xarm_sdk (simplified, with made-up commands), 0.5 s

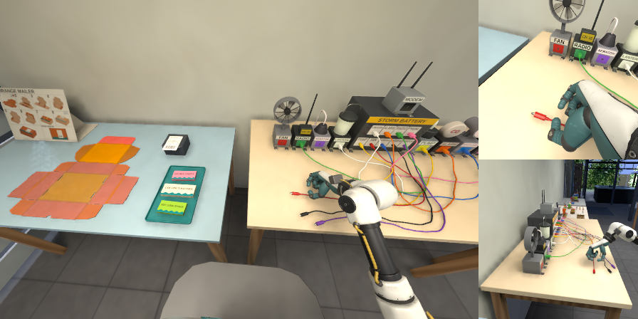R 446 -233 46, 3 47 -88, 100 -6 0, 9, tips 18 30 107, 18 64 108, 7 44 74, -10 40 66, -21 39 60. Base. Camera 94 2 583, 67 6 -74, 8 -100 -1
arm.set_servo_cartesian([445.6, -233.4, 45.9, -180.0, -27.8, 86.5])
arm.set_gripper_position(76)
arm.move_thumb(18.0, 30.0, 106.7)
arm.move_index(17.9, 63.6, 108.0)
arm.move_middle(6.6, 43.7, 74.0)
arm.move_ring(-9.7, 40.0, 65.8)
arm.move_little(-21.4, 39.5, 59.7)
base.move(0.0, 0.0, 0.0)

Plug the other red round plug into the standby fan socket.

arm.set_servo_cartesian([449.0, -201.8, 0.1, -180.0, -27.9, 87.0])
arm.set_gripper_position(82)
arm.move_index(17.9, 63.5, 108.0)
arm.move_middle(6.6, 43.7, 74.2)
arm.move_little(-21.2, 39.5, 59.7)
